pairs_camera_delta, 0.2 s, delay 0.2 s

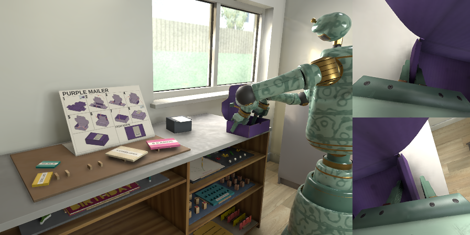R 530 34 1599, -20 85 48, 81 -13 57, 45. L 349 75 1458, -32 77 55, 75 -15 65, 9. Base. Camera 440, 1 -97 -23

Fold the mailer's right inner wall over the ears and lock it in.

R: position x=-13 y=-2 z=+12 rotation rx=+1.3 ry=-5.4 rz=-0.3 grip=-1 | L: position x=+0 y=+5 z=+0 rotation rx=+0.1 ry=+0.6 rz=+0.2 grip=-9 | base forward=+0 left=+0 turn_left=+0.0
